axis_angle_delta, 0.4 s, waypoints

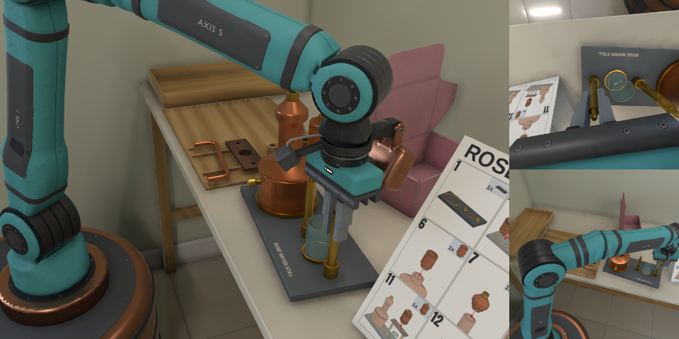R 580 -470 104, 0 0 -100, -29 96 0, 13. Camera 324 -1004 531, 21 84 -49, 97 -23 2

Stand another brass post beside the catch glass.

position: 0.1 0.0 -0.9; rotation: 0.97 -0.24 0.10 0.1; gripper: 0.0
